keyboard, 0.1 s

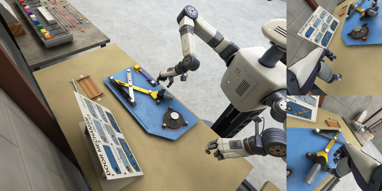R 167 706 676, -5 100 2, -96 -5 28, 29, tips 15 16 124, 15 78 125, 6 44 74, -10 40 66, -22 39 59. L 362 664 246, 0 100 1, 98 0 -19, 57, tips 15 -11 124, 24 -83 125, 6 -83 125, -10 -41 66, -21 -39 60. Base. Camera 826, 5 77 63, 100 -6 0

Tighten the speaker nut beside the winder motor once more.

R> d5 r5 w18 q6 l1 z11 L> z3
